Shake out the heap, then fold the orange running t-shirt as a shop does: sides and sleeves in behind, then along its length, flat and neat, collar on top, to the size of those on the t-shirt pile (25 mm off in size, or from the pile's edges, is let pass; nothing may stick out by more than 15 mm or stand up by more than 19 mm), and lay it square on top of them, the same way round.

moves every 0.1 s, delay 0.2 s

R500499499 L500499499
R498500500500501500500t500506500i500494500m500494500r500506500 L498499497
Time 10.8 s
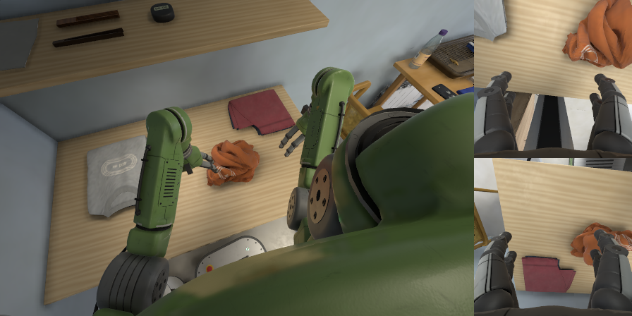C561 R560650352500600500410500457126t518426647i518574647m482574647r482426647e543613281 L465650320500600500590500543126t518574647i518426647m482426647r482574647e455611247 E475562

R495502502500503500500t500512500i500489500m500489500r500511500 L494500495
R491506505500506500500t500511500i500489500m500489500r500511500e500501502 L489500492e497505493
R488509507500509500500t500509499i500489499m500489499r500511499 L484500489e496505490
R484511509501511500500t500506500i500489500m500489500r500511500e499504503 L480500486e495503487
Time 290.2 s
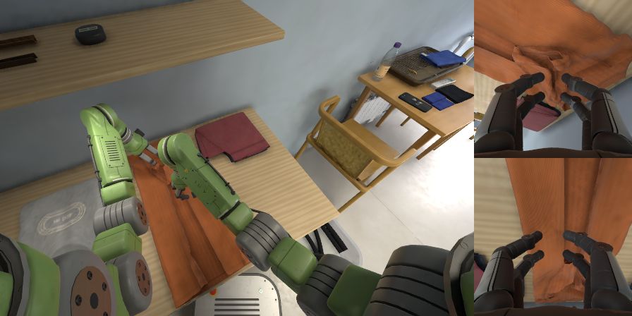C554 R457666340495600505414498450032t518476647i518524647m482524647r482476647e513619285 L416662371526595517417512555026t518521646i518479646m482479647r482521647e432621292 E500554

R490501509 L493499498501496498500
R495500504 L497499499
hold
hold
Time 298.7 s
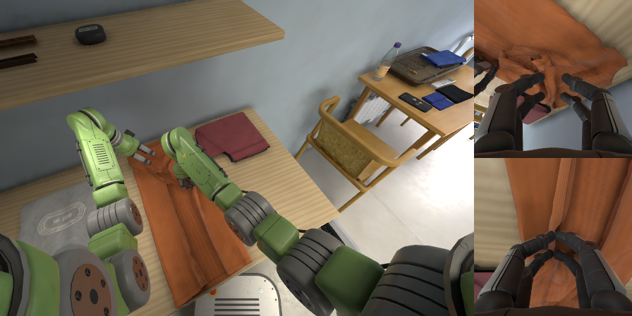C554 R455678352497600503415499447000t518498646i518508647m482509648r482493648e510616294 L411662371528594520414515548026t518521646i518479646m482479647r482521647e430622292 E500554

hold
hold
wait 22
R500499499 L502499498501499501500
R499499498 L503499497502499501500
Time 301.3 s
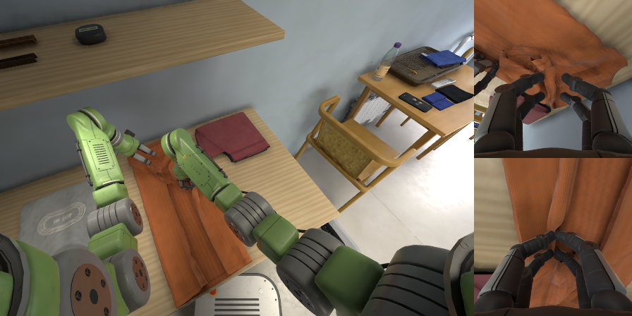C554 R455679352496600503415499447000t518498646i518508647m482509648r482493648e510616293 L411662371528594520414515548026t518521646i518479646m482479647r482521647e429621292 E500554

R498499497 L504500495503500501500
R497499497 L505501494504500501500
R496499496 L506502494505499502500
R495500496 L506502493505499502500
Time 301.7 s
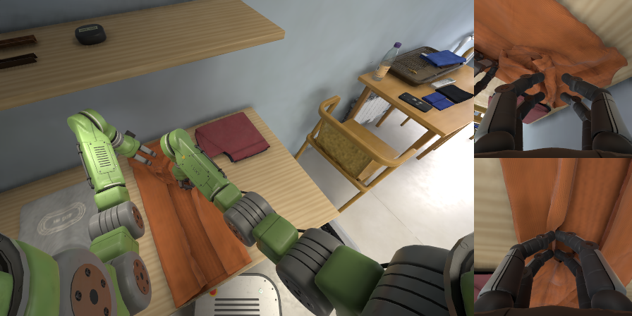C554 R454679352497600503415499447000t518498646i518508647m482509648r482493648e509616293 L412662370526594524413512548026t518521646i518479646m482479647r482521647e431624289 E500554

R495500496 L507502493505499502500
R495499496 L507502493506499502500
R496499496 L506502493505499502500
R496500497 L505501494504499502500
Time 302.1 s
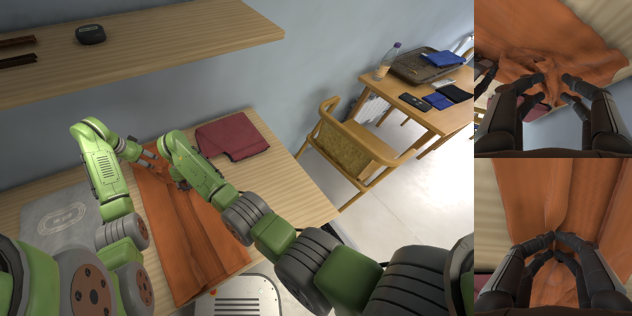C554 R452679351497600503415499447000t518498646i518508647m482509648r482493648e508615293 L414664368523592531412506548026t518521646i518479646m482479647r482521647e435629282 E500554

R497500498 L505500496503499502500
R499499498 L504500497503500501500
R500499498 L502500498
hold
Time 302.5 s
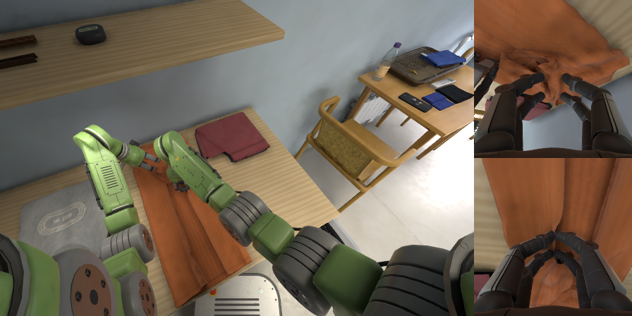C554 R450680350497600503415499447000t518498646i518508647m482509648r482493648e507615293 L416664366520591537412501547026t518521646i518479646m482479647r482521647e438632278 E500554

hold
hold
L502500498
R502499499500500502500 L504500498500501500500
R502499499500500504500 L506501498500503500500
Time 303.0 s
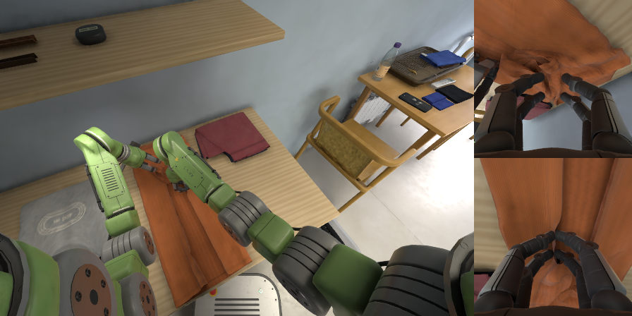C554 R450680350497600503415499447000t518498646i518508647m482509648r482493648e507615293 L416665366520590538412500547026t518521646i518479646m482479647r482521647e438632278 E500554

R502499499500499505500 L507502498501504500500
R502499499500499506500 L508504498501504500500
R502499499499500507500 L508505497501505499500
R502499499499500507500 L507505498501505499500
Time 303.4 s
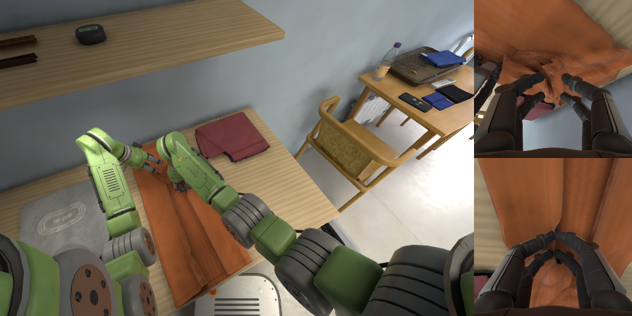C554 R450680350491600503416494447000t518498646i518508647m482509648r482493648e510618292 L418666366522590537414500551026t518521646i518479646m482479647r482521647e438633277 E500554

R502499500500500507500 L506505498501505500500
R502500499500500507500 L506505499501506500500
R502499499499500507500 L505506499501505499500
R501499500499500506500 L504506499501504499500
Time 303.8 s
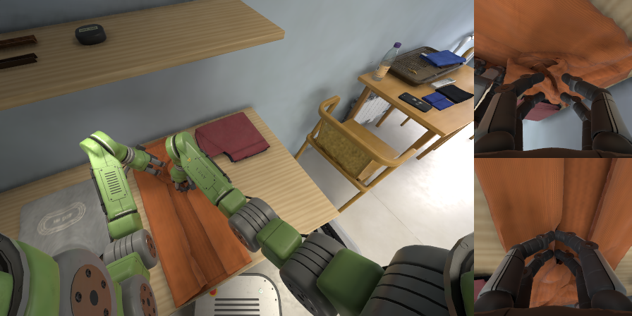C554 R450680350481598502417485447000t518498646i518508647m482509648r482493648e514621291 L421668365525590536418500557026t518521646i518479646m482479647r482521647e439633276 E500554

R501499500500500504500 L503506500
R501499499 L503506500
L502507500
L502507499
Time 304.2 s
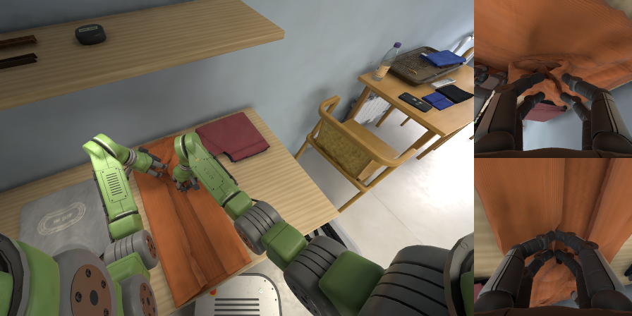C554 R450679350474597501418479447000t518498646i518508647m482509648r482493648e516623290 L423671366528589536421501561026t518521646i518479646m482479647r482521647e439634276 E500554

Re499498501 L502506500e500507501
L502504499e500507500
Re500498501 L501502499e500505501
hold
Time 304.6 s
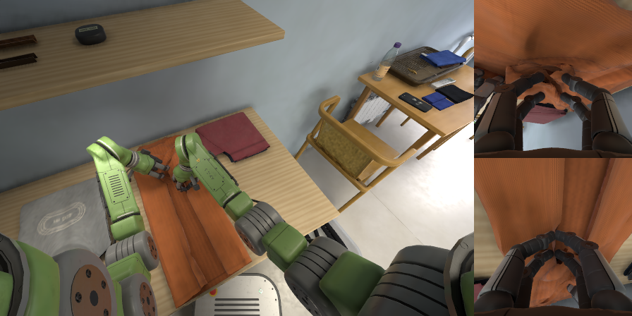C554 R450679350474597501418479447000t518498646i518508647m482509648r482493648e516622290 L423674366528589536421501561026t518521646i518479646m482479647r482521647e439636276 E500554

L501500499
hold
hold
hold
hold
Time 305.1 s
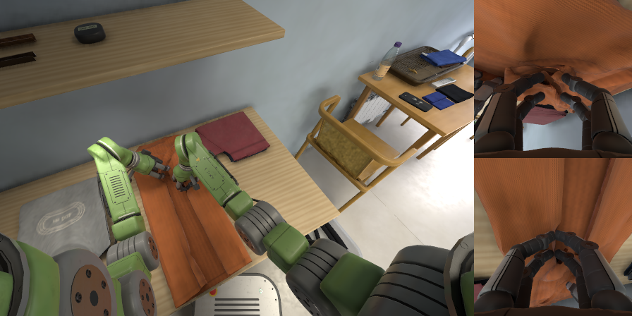C554 R450679350474597501418479447000t518498646i518508648m482509648r482493648e516622290 L423674366528589536421501561026t518521646i518479646m482479647r482521647e439636276 E500554

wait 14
Lt500498500i500502500m500503500r500498500
Lt500495500i500504500m500505500r500495500
Li500504500m500505500
Lt500495500i500504500m500505500r500495500
Lt500495500i500504500m500505500r500495500
Lt500495500i500504500m500505500r500495500
Lt500495500i500504500m500506500r500495500
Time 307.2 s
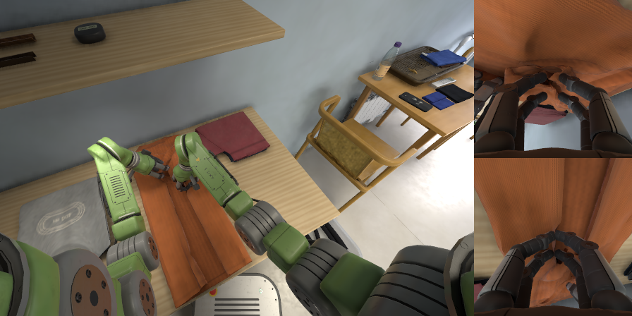C554 R450679350474597501418479447000t518498646i518508648m482509648r482493648e516622290 L423674366528589536421501561015t518515646i518483646m482484647r482516647e439636276 E500554

Lt500495500i500504500m500506500r500495500
Lt500495500i500504500m500506500r500495500
Lt500495500i500505500m500506500r500495500
Lt500495500i500505500m500506500r500495500
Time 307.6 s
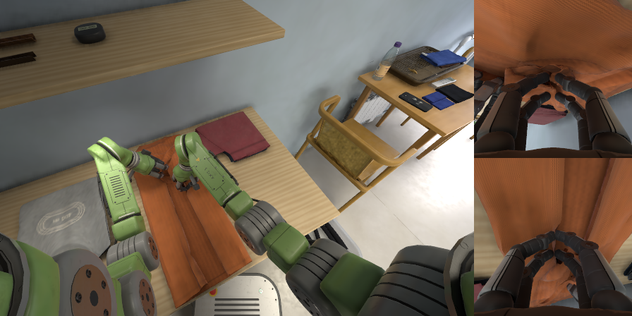C554 R450679350474597501418479447000t518498646i518508648m482509648r482493648e516622290 L423674366528589536421501561005t518508647i518488646m482491647r482510647e439636276 E500554

Lt500495500i500505500m500506500r500494500
Lt500494499i500506499m500506499r500494499
Lt500495499i500507499r500493499
Lt500497499i500504498r500495498
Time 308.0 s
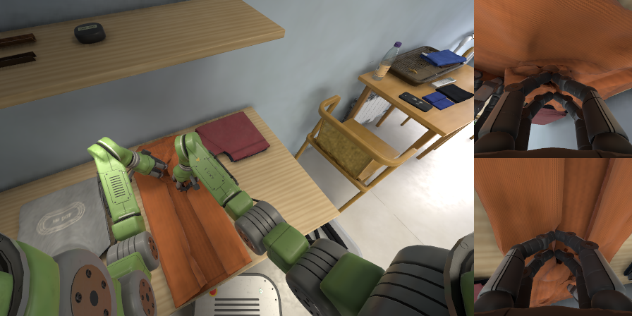C554 R450679350474597501418479447000t518498646i518508648m482509648r482493648e516622290 L423674366528589536421501561000t518504648i518489648m482494649r482507648e439636276 E500554

Lt500485492i500522489m500523487r500478488
Lt500472482i500539474m500540471r500461472
Lt500464472i500549458m500550454r500451456
Lt501466474i500547460m500549456r500452457
Lr500452458
Li500547461
Lt500468475
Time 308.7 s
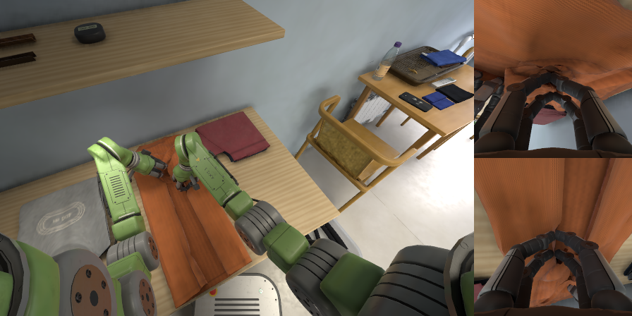C554 R450679350474597501418479447000t518498646i518508648m482509648r482493648e516622290 L423674366528589536421501561000t518501646i518492647m482496648r482505647e439636276 E500554

hold
Lm500548457r500453458
Lt500477483i500538473m500538470r500462471
Lt500499495i500513491m500511490r500488490
Lt500517500i500491499m500487498r500512498
Lt500519501i500486500m500483499r500516499
Li500486502r500515501
Lr500509502
hold
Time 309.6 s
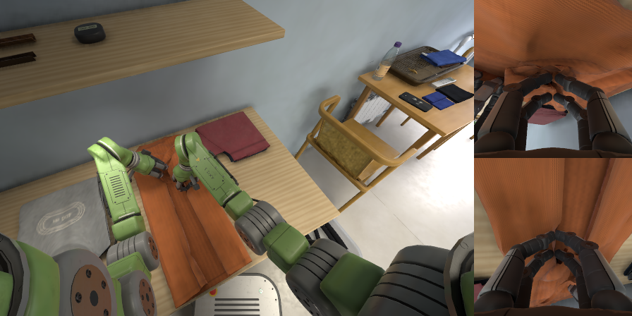C554 R450679350474597501418479447000t518498646i518508648m482509648r482493648e516622290 L423674366528589536421501561017t518517646i518484646m482485646r482515645e439636276 E500554

hold
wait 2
L500498501r500499500
L500497502t500493498i500510497m500509497r500489497
L500497502t500498500i500502500m500501500r500498500
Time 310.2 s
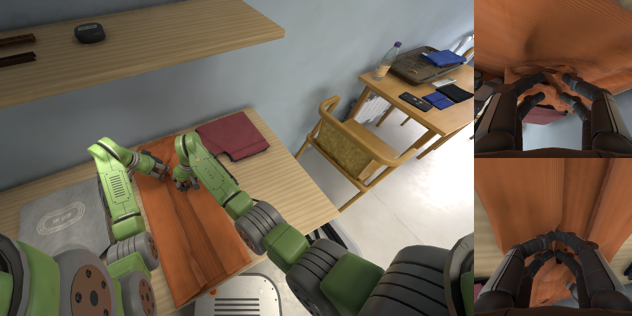C554 R450679350474597501418479447000t518498646i518508648m482509648r482493648e516622290 L423674366528589536421501561026t518521646i518480646m482479646r482521647e439636276 E500554

L500497502t500495499i500507498m500507499r500492498
L500497502t500488495i500518493m500518493r500482492
L500497501t500501501i500497501m500499501r500503501
hold
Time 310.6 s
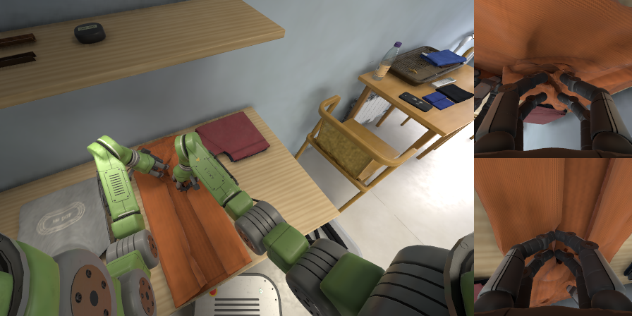C554 R450679350474597501418479447000t518498646i518508648m482509648r482493648e516622290 L423674367528589536421501561015t518517645i518485645m482484645r482514645e439635277 E500554

hold
hold
hold
hold
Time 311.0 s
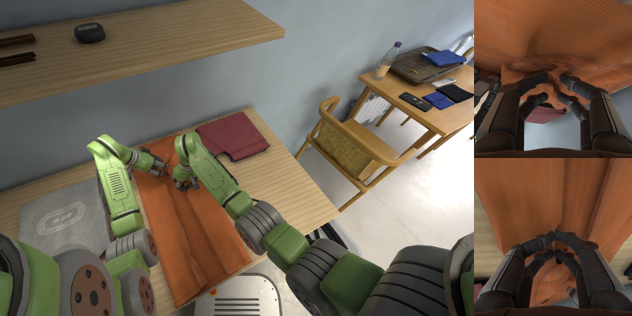C554 R450679350474597501418479447000t518498646i518508648m482509648r482493648e516622290 L423673367528589536421501561019t518518647i518482646m482483646r482517646e438635277 E500554

L501501500
L501503500
L501504500
L501504500
L501505500
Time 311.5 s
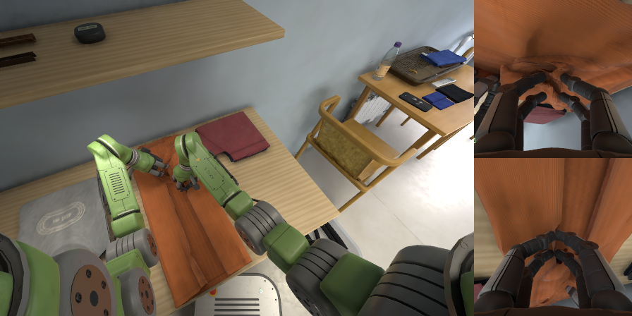C554 R450679350474597501418479447000t518498646i518508648m482509648r482493648e516622290 L423674368528589536421501561021t518518647i518481646m482482646r482518647e438635277 E500554

L501505500
hold
hold
hold
